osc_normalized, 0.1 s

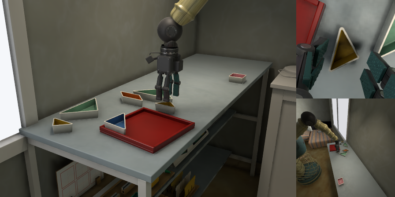R 732 -244 68, 1 0 -100, -4 -100 0, 62. Base. Camera 266 721 436, 47 -82 -34, -87 -50 0

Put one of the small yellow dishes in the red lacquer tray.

[0.001, 0.000, -0.046, -0.004, 0.006, 0.007, -0.10, 0.000, 0.000, 0.000]
